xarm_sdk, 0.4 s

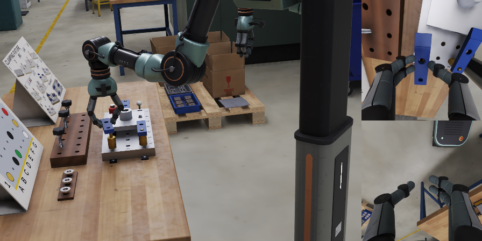R 371 -371 163, 0 0 -100, -8 100 0, 28, tips 0 -23 145, 12 22 146, -12 22 146. L 487 308 90, 0 0 -100, -61 -79 0, 24, tips 0 21 144, 12 -21 146, -12 -21 146. Base. Camera -669 1375 692, 58 -73 -37, -80 -60 -6
right.set_servo_cartesian([371.3, -370.6, 162.8, 179.8, -0.2, -175.6])
right.set_gripper_position(192)
right.move_thumb(0.0, -23.1, 145.1)
right.move_index(11.5, 22.3, 146.5)
right.move_middle(-11.5, 22.5, 146.4)
left.set_servo_cartesian([486.9, 307.8, 89.7, -179.8, 0.1, -37.5])
left.set_gripper_position(162)
left.move_thumb(0.0, 20.5, 144.4)
left.move_index(11.5, -20.5, 146.0)
left.move_middle(-11.5, -20.6, 146.1)
base.move(0.0, 0.0, 0.0)

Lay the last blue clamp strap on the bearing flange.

right.set_servo_cartesian([370.9, -370.2, 163.0, 179.8, -0.2, -175.6])
right.move_thumb(0.0, -23.2, 145.1)
right.move_index(11.5, 22.4, 146.4)
right.move_middle(-11.5, 22.6, 146.3)
left.set_servo_cartesian([502.9, 276.0, 81.5, -179.5, -0.2, -46.0])
left.set_gripper_position(64)
left.move_thumb(0.0, -0.2, 135.1)
left.move_index(11.5, -2.7, 139.8)
left.move_middle(-11.5, -2.8, 139.7)
base.move(0.0, 0.1, 0.0)
